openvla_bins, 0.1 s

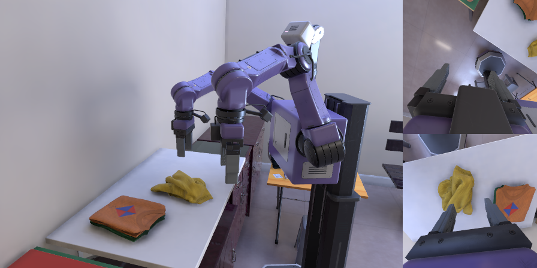R -62 60 1121, 0 95 30, -30 29 -91, 67. L 67 86 731, 0 95 30, -4 -30 95, 94. Base. Camera 610, 0 -95 -30

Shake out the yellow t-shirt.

122 136 131 128 132 129 156 128 128 128 128 128 128 255 128 128 128
